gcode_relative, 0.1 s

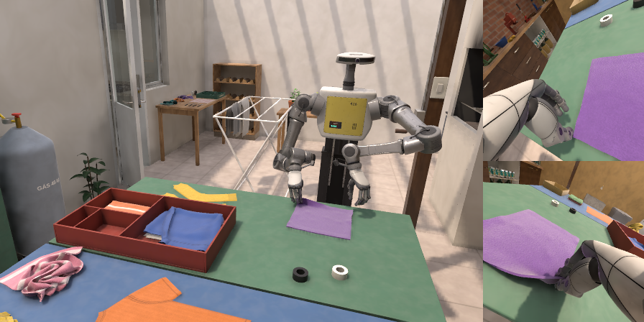R 555 -169 830, 0 17 -99, 100 0 0, 0, tips 17 40 135, 26 54 136, 9 54 136, -11 51 132. L 561 91 878, -10 -10 -99, -71 -69 14, 31, tips 15 -27 134, 25 -74 135, 6 -74 135, -12 -75 131. Base. Camera 2118 -4 1595, -90 -27 -34, -30 95 2

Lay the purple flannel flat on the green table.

T1 G91 G1 X0.2 Y0.0 Z-0.6 A-0.7 B-0.1 C0.0 S0.0
T2 G91 G1 X-1.6 Y-1.1 Z1.6 A0.2 B-0.9 C-3.5 S31.4
